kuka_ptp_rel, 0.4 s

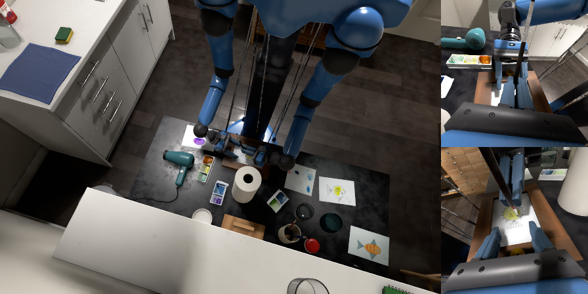R joints 0 -22 95 61 -85 73, 257 -22 38, -7 87 -49, 100 8 0, 60. L joints -1 -21 103 63 -93 79, 261 15 93, -14 -89 -44, -99 15 0, 8. Torso joints 713. Base. Camera 773 73 1244, -38 -14 -91, -38 93 2

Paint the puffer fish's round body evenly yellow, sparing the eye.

L: PTP_REL {A1 4.06, A2 1.50, A3 -1.20, A4 -0.73, A5 -3.70, A6 -1.60}
L: GRIP(0.0)
